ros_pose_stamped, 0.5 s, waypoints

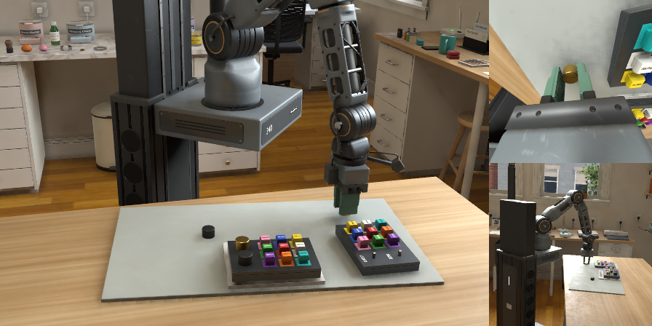R 409 -169 839, 0 0 -100, 57 -82 0, 24. Base. Camera 664 -1269 1392, -38 84 -38, 91 41 1
pose: {position: {x: 0.4086, y: -0.1690, z: 0.8387}, orientation: {x: 0.955, y: 0.296, z: 0.000, w: 0.000}}
gripper: {position: 0.0245}
base: {forward: 0.0000, left: 0.0000, turn_left: 0.000}

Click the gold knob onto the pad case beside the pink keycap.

pose: {position: {x: 0.4592, y: -0.2541, z: 0.8846}, orientation: {x: 0.955, y: 0.296, z: 0.000, w: 0.000}}
gripper: {position: 0.0001}
